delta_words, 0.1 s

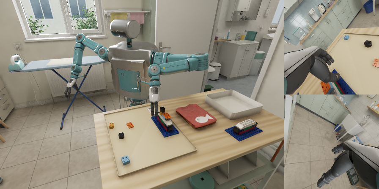R -607 608 1154, 0 100 0, -40 0 -92, 96, tips 15 -12 123, 21 106 124, 4 106 125. L 55 472 681, 1 100 0, -7 0 100, 41, tips 15 -19 124, 21 -75 125, 4 -75 125. Base. Camera 604, -1 47 88, 100 1 0

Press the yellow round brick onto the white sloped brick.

R right 0 tipaway 0 L left 66 away 5 cw 2 tipleft 1 open 1t500500500i500500500m500500500
